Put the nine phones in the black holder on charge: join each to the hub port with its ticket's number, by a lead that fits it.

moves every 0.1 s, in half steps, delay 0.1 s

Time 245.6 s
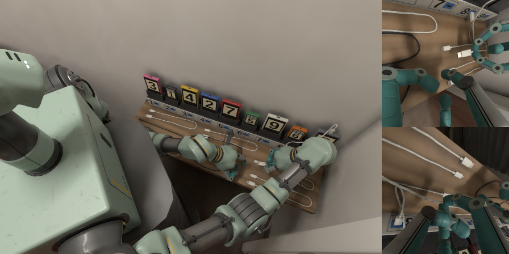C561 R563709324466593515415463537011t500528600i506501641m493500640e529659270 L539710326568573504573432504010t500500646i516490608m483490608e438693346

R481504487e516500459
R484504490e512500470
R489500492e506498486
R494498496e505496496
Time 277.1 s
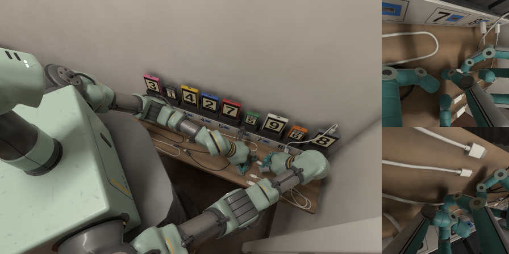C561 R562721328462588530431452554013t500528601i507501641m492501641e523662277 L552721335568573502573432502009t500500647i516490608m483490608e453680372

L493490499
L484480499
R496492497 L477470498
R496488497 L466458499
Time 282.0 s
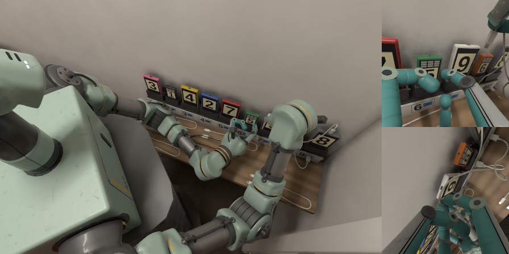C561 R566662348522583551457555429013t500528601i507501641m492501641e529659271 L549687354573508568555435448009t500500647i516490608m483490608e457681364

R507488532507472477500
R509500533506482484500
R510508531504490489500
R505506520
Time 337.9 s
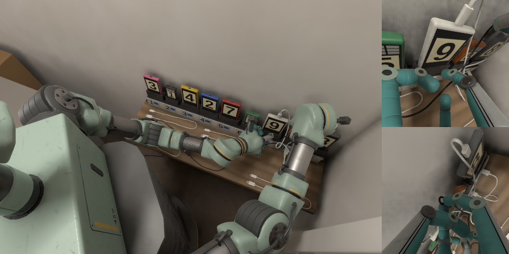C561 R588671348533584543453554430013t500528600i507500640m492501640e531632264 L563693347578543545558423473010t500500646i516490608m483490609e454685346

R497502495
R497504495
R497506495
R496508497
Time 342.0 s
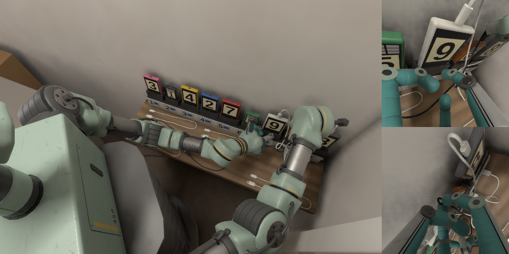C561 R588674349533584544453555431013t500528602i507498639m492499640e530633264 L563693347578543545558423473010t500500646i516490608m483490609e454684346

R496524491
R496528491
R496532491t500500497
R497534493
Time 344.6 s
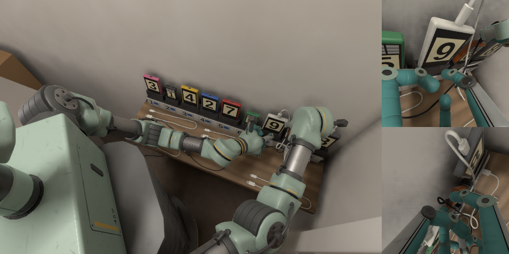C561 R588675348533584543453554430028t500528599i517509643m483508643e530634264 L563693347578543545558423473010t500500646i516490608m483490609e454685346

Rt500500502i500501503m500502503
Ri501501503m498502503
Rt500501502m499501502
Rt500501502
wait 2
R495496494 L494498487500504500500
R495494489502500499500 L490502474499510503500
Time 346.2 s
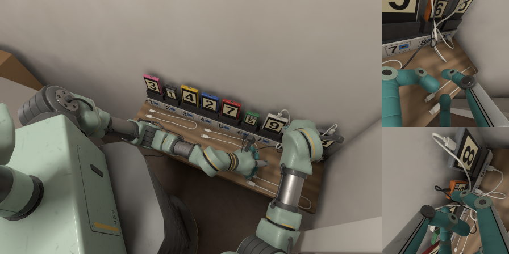C561 R581668342540571558449570450031t500529602i518510647m482510647e532648246 L555698318583554510553426460010t500500646i516490608m483490609e449687347

R434462510516536528500 L467518385489544514500
R432484511514538529500 L468516387488542512500e513494498
R430524512513538531500 L468516391488540512500e514494498
R432556511513538531500e455556526 L472514400490538511500e521486507
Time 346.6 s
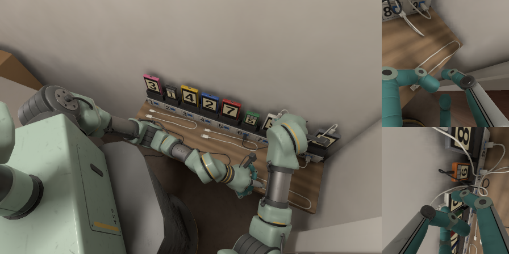C561 R571665344540572556430564468031t500529602i518510647m482510647e529651249 L550702299579560487548427452010t500500646i516490608m483490609e450686347

R435582512512536530500 L478510422491530509500e528480516
R439588512511534528500 L484508443495522507500e527478520
R451576508510528522500 L489504468495512504500e519484515
R462556505508520516500
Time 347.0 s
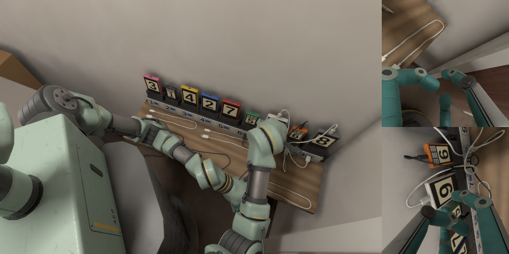C561 R561678346539575553416553487031t500529602i518510647m482510647e520661252 L547704288574563474544427449010t500500646i516490608m483490609e453684349

R477530502
L497498499
R495502498501502502500
hold
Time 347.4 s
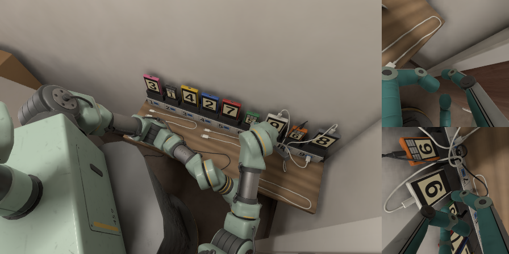C561 R559683346539575553414550492031t500529602i518510647m482510647e518664252 L547704287573563473544427449010t500500646i516490608m483490609e454683349

hold
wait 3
R500498500
hold
hold
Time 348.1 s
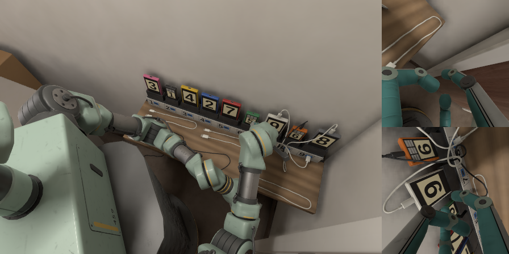C561 R559683346539576553414550492031t500529602i518510647m482510647e518664252 L547704287573563473544427449010t500500646i516490608m483490609e454683349

hold
hold
R498496496
R501496493 B500501501
R506496488500502500500 B499501503
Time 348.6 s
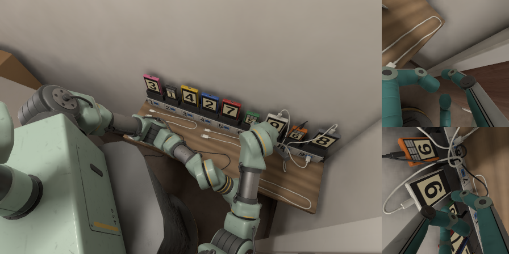C561 R559683346539576553414550492031t500529602i518510647m482510647e518664252 L547704288573563473545427449010t500500646i516490608m483490609e454683349

R509496487 B498502505
R512496483500504500500 B498502507
R516496477 B497503508
R520496473500504500500 B497503509
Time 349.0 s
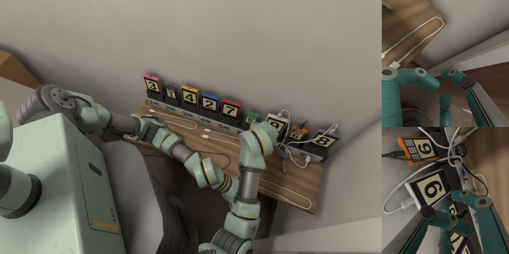C561 R558683347538576553414550492031t500529602i518510647m482510647e518664253 L546704290574563475545427450010t500500646i516490608m483490609e451683350

R524498466500506500500 B496504511
R526498463500506500500 B496504513
R531498458500508500500 B495505514
R536496454499508498500 B495505515
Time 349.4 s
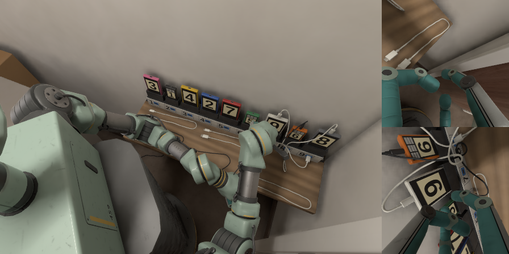C561 R558683347538576553414549492031t500529602i518510647m482510647e518664253 L543704295574563477547427451010t500500646i516490608m483490609e446683352

R538496450500508500500 B494506516
R541496447500510500500 B494506518
R544498443500510500500 B493506519
R546498440500510500500e512502461 B493506520
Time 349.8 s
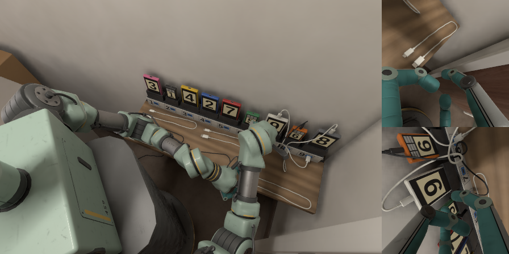C561 R558683347538576553414550492031t500529602i518510647m482510647e518664253 L538704302575563481549427454010t500500646i516490608m483490609e438683355

R549498436500510500500 B493507520
R552496433500512500500 B493508521
R554498432499512498500 B492508523
R555496429499512498500 B492508524
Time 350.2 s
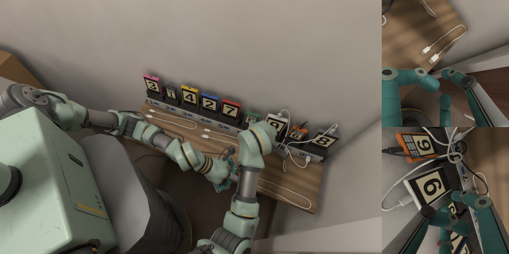C561 R558683347538576553413549491031t500529602i518510647m482510647e517664253 L532704311576563486552427457010t500500646i516490608m483490609e428683357

R556496427500512500500 B492508524
R559496425500514500500 B492508524
R561496424500514500500e514498451 B491508524
R561498424500514500500 B491508524
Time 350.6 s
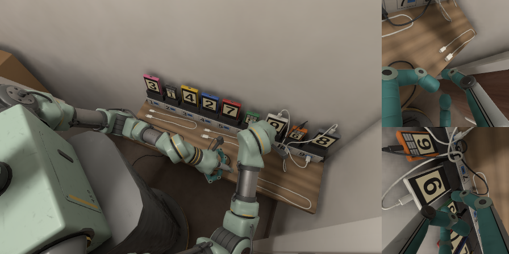C561 R557683347538576553414550491031t500529602i518510647m482510647e517664253 L524704320577563491555427461010t500500646i516490608m483490609e417683359

R560496422500514500500 B492509525
R560496422500514500500 B492509525
R561496424500514500500 B491508525
R559498425500512500500 B491508525
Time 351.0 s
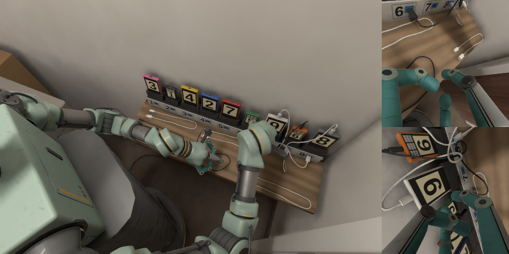C561 R557683347538576553413549492031t500529602i518510647m482510647e516663253 L515704330578563497558427465010t500500646i516490608m483490609e406683360

R557496421500512500500 B492508525
R558496423500512500500e511494450 B492508524
R558498427500514500500 B492508523
R556498428499514498500 B492508523
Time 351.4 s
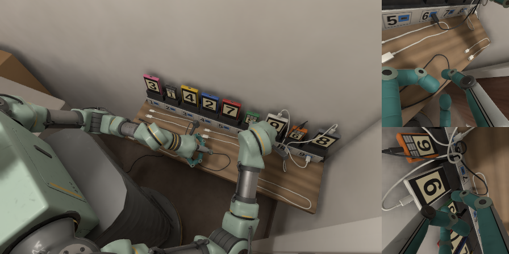C561 R558683347538576553413549491031t500529602i518510647m482510647e515662252 L506704338578563503560427469010t500500646i516490608m483490609e394683360

R553496430499512498500 B492508522
R552496433499512498500 B492508522
R551496435500512500500 B493507521
R548496439500512500500 B494506520
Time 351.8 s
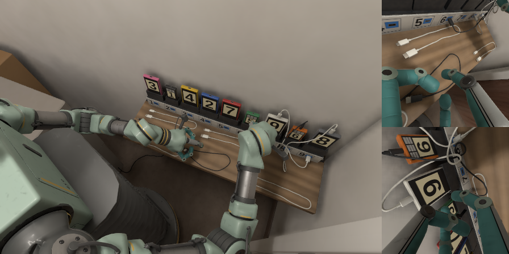C561 R557683347538576553414550491031t500529602i518510647m482510647e514660252 L496704345577563508562427473010t500500646i516490608m483490609e384683360

R547496442500510500500 B494506518
R544498443500508500500 B494506517
R539496448500508500500e505494469 B494506516
R535494452500508500500 B495505515
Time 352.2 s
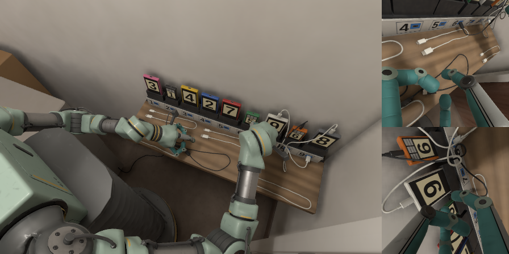C561 R558683346538576553414550492031t500529602i518510647m482510647e513658251 L489704350577563512564427477010t500500646i516490608m483490609e376683359

R530496457500508500500 B495505514
R530498461500508500500 B496504512
R526498465 B496504511
R523496469499506498500 B497503509
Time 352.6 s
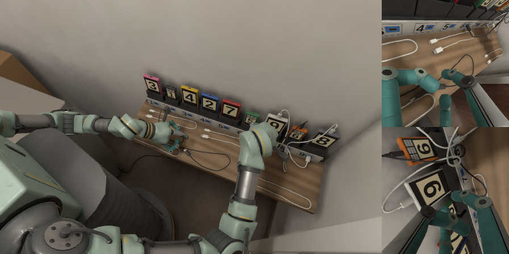C561 R558683346538576553413549492031t500529602i518510647m482510647e512657251 L483704354576563515565427479010t500500646i516490608m483490609e370683358

R518496473 B497503508
R514496478500504500500 B498502506
R510496484 B499501504
R506496488500502500500 B499501503
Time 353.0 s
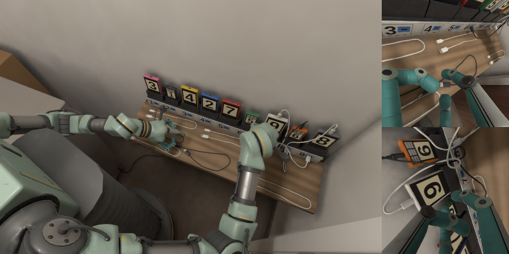C561 R559683345539576553414550492031t500529602i518510647m482510647e512656250 L479704355576563517565427481010t500500646i516490608m483490609e367683358

hold
hold
hold
hold
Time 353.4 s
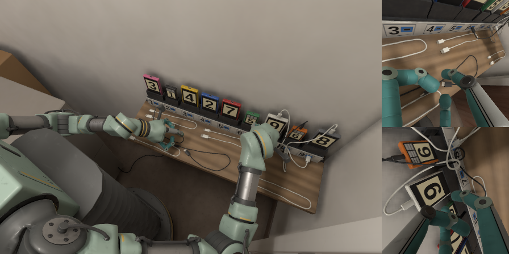C561 R559683345539576553413550492031t500529602i518510647m482510647e512656250 L479704356576563517565427481010t500500646i516490608m483490609e367683358

R493498499501504502500 L502500499496500502500
R487500500503508507500 L505504497491500504500
R477504502506516513500 L515512495483500506500
R469508504510524520500 L521520492476500509500
R461512503511530523500 L526524490470500512500
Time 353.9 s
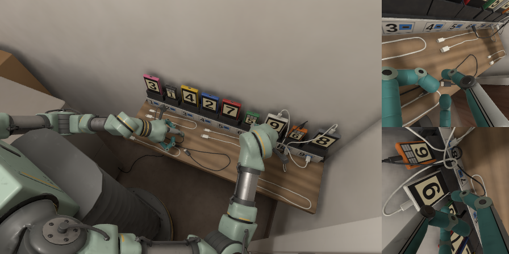C561 R557684345538576552411546498031t500529602i518510647m482510647e511657250 L481705355574566513567427485010t500500646i516490608m483490609e369682359

R459514502511534528500 L526524490469500513500
R456514501512536530500 L523520493472500511500
R454514502512536530500 L515514495480500510500
R454514502512536530500 L509506496
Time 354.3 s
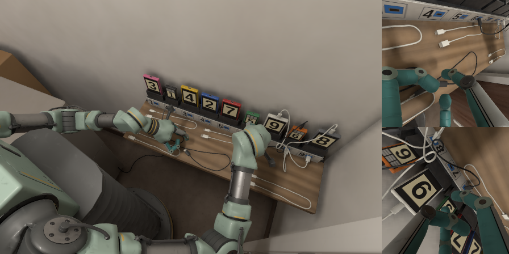C561 R551687345536579550407531518031t500529602i518510647m482510647e509661252 L485710354570572502572431497010t500500646i516490608m483490609e375679360

R454514502512536530500 L501502497495500503500
R454514502512536530500
R453514505515536531500e475530517
R455514504514536529500
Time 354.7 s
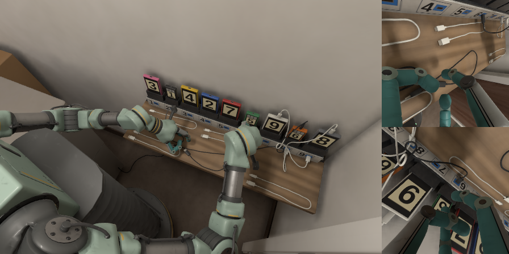C561 R544689346532581549409514538031t500529602i518510647m482510647e506665253 L486711353568573499573432499010t500500646i516490608m483490609e376679360

R455516504513536531500 L498496501
R455514504512536530500
R455516504512538530500
R457518507512538530500
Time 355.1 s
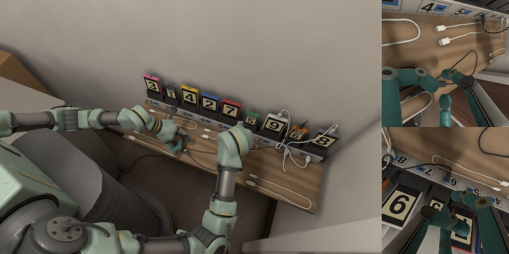C561 R537692346528583549418495556031t500529602i518510647m482510647e502669254 L486711353568573499573432499010t500500646i516490608m483490609e376679360

R460520513512538530500
R463524520512536530500
R465528524512536530500
R467530527514536529500
